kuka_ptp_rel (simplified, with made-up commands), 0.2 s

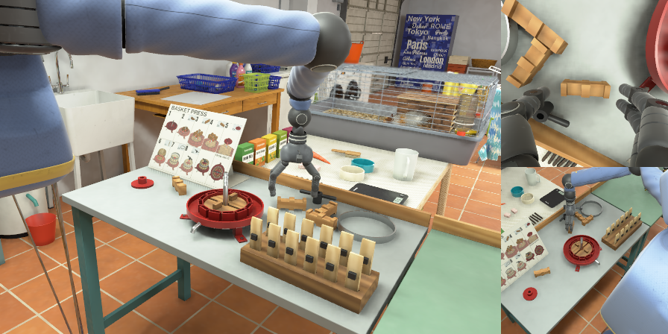R joints 87 28 -110 76 -69 3 8, 880 -203 871, -1 0 -100, -66 75 0, 121, tips 0 -73 177, 15 71 179, -15 71 178. Torso joints 820. Base. Camera -134 -973 1415, 67 65 -34, 71 -71 4

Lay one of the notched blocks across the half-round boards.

PTP_REL {A1 -0.33, A2 -0.20, A3 -0.04, A4 -0.32, A5 0.23, A6 -0.13, A7 -0.09}
GRIP(121.8)
